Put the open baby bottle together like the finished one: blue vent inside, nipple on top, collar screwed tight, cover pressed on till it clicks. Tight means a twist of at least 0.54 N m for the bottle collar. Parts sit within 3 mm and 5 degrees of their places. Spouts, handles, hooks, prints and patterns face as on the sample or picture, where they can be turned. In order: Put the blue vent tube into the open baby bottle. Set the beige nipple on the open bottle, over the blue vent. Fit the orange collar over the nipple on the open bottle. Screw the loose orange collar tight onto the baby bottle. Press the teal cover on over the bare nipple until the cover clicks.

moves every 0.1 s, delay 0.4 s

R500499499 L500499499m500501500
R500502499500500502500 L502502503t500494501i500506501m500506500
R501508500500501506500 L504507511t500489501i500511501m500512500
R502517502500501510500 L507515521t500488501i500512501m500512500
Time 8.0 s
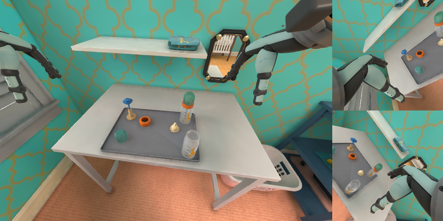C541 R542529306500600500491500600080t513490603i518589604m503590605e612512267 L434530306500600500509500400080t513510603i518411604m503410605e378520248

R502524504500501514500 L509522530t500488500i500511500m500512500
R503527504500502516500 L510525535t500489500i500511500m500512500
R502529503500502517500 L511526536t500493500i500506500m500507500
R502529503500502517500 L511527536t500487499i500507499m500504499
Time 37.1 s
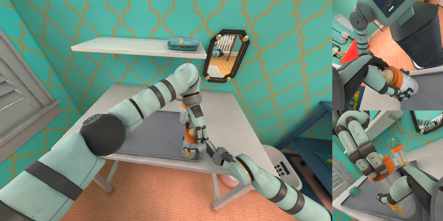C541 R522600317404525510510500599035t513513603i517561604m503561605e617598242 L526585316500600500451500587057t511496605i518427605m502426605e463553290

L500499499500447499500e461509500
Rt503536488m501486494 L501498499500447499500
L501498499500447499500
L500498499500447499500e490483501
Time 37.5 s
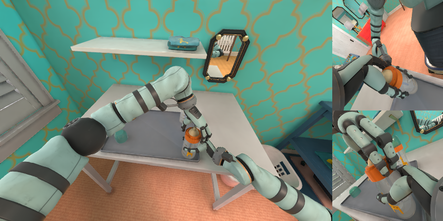C541 R522600317404525510510500600035t513513603i517561604m503561605e617598242 L526585315499600500410499543068t512501605i518421605m503421605e444559292

L500498499500447499500
L500498500500447500500
L500498500500446500500
L500498500501446500500
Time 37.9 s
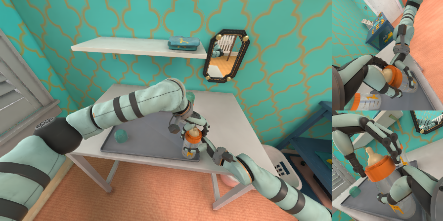C541 R522600317404525510510500600035t513513603i517561604m503561605e617598242 L527585315499600500407499464068t512502604i518421605m503421605e435555292

L499498500501447500500
L499498500500447500500
L499498500500448500500t501497500i500502500m500503500
L499498499500457500500t501492500i500505500m500505500
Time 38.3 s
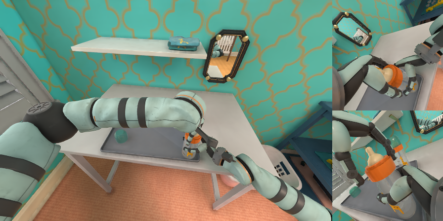C541 R522601317404525510510500600035t513514603i517561604m504561605e617598242 L527585316500600499462499407068t512502604i518421605m503421605e445541293

L499497499500469500500t500495500m500505500
L499498499500483500500t500495500i500505500m500505500
Lt500501500i500505500m500505500
Lt500493500m500502500
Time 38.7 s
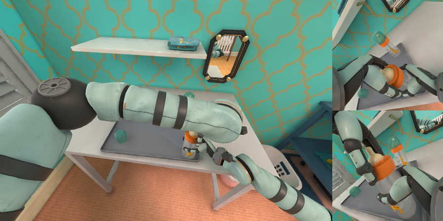C541 R522601317404525510510500600035t513514603i517561604m504561605e617598242 L527586316500600500538500408065t513500605i518422605m503422605e464527287

L499498499500500500500t501475497i499514499m500506499
Lt503459491i499524497m500512498
Lt504456487i499529495m500514497
L499498499500502500500t504459488i499529494m501515497
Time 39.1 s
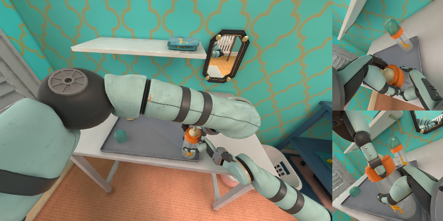C541 R522601317404525510510500600034t513514603i517561604m504561605e617598242 L527585316500600500557500418056t512496605i518427605m503427605e468525285

L499498499500511500500t503464491i500525496m501513498
Rt502536489i500476493m500486494 L499499499500521500500t502470493i500521497m501511498e481515511
L499499500500534500500t501478497i500516499m501508499
L499499500500544500500t501484498i499511499m500505499
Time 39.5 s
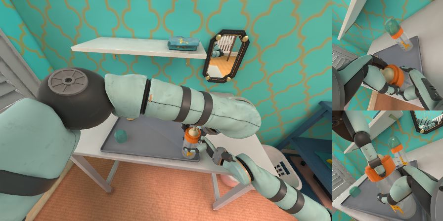C541 R522601317404525510510500600034t513514603i517561604m504561605e617598242 L527585316500600500557500418051t512492605i517428605m503429605e468525285

L499499500500548500500t500488499i499509499m500504499
L499499499500549500500t500491500i500507500m500503500
L500499499500550500500t500493500i500505500m501502500
L500499499500550500500t500490500i500507500m501503500
